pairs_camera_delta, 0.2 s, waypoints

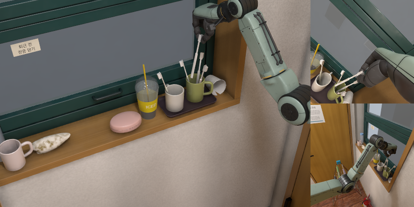R 162 -237 1425, -5 59 81, -55 -69 47, 0, tips 20 41 148, 22 67 150, 8 54 76, -14 51 68. Camera 1022, -3 -78 -63

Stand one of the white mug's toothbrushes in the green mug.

position x=+21 y=-9 z=+26 rotation rx=+1.0 ry=-2.7 rz=-4.6 thumb thumb_x=+2 thumb_y=+12 thumb_z=-3 index index_x=+2 index_y=-11 index_z=-3 middle middle_x=+0 middle_y=+0 middle_z=+0 ring ring_x=+0 ring_y=+1 ring_z=+0
